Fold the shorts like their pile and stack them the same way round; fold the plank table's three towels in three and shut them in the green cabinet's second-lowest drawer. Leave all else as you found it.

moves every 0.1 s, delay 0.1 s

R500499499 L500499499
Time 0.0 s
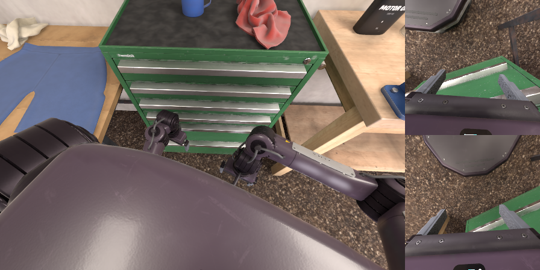C562 R533668287500600500410500544110e598588256 L467678329500600500410500544110e449620241 E527562

E510494
E534479
E568458
E599439
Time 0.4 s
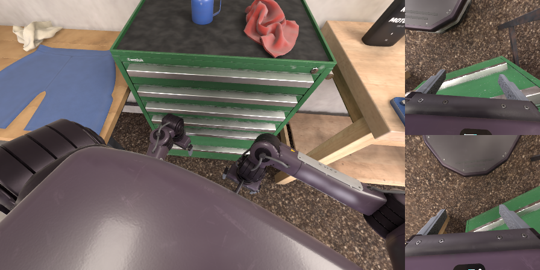C559 R537669283500600500414500551110e600589247 L475678330500600500414500551110e449621244 E531559

E618427
E621425
E607434
E577452
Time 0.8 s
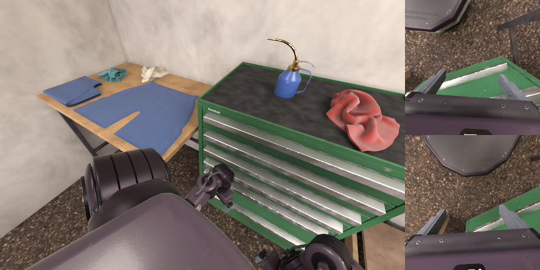C541 R557675255500600500449500586110e595595194 L524684327500600500449500586110e461627262 E560542

hold
hold
hold
hold
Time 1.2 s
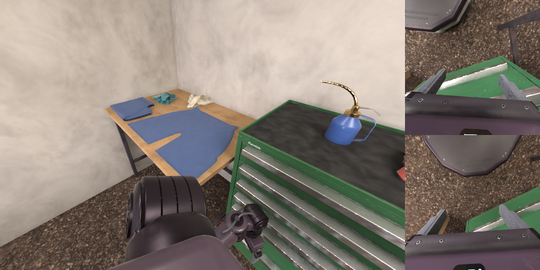C534 R561677242500600500467500594110e586598175 L543687319500600500467500594110e468630268 E571535

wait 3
E497500
E483499
E462498
E436497
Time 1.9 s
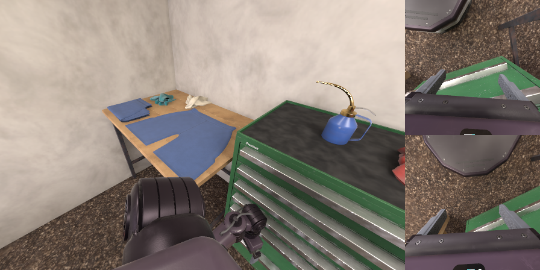C534 R561678245500600500464500593110e588598178 L540687320500600500464500593110e467630267 E569534

E411496
E387495
E367494
E350494
